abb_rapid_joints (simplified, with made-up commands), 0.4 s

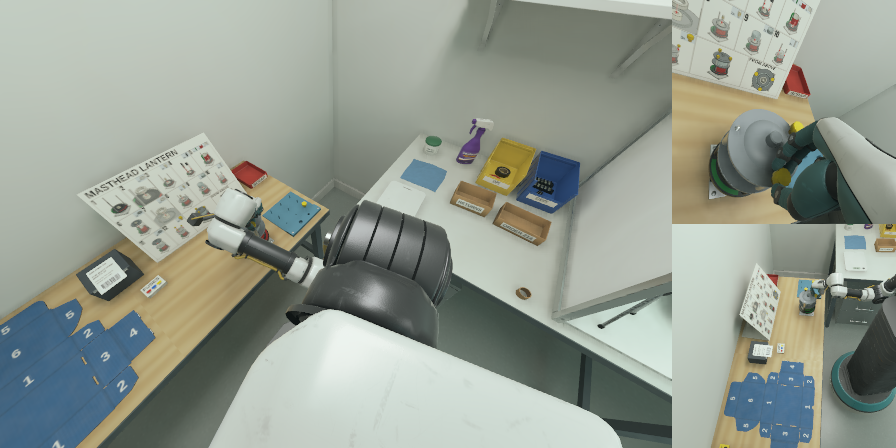R joints 5 13 111 -15 -92 47, 427 -363 970, 0 0 -100, 65 -76 0, 13, tips 12 32 123, 23 58 124, 6 62 125, -9 40 63, -21 39 57. Torso joints 460. Base. Head -69 54. Camera 17 -71 1553, 22 -55 -81, -93 -37 0
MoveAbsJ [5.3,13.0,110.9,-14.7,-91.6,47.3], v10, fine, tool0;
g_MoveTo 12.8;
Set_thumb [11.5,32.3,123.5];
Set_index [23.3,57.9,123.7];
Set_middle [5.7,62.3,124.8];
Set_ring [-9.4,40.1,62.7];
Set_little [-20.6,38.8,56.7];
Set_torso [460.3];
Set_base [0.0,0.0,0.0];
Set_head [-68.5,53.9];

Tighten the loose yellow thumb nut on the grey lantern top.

MoveAbsJ [9.7,8.5,105.3,-24.9,-97.4,57.5], v150, fine, tool0;
g_MoveTo 0.0;
Set_thumb [19.9,74.1,100.2];
Set_index [20.7,42.1,116.3];
Set_middle [5.2,40.4,112.7];
Set_ring [-10.0,41.0,57.8];
Set_little [-20.5,38.9,52.8];
Set_base [0.2,0.1,0.0];
Set_head [-68.5,53.8];
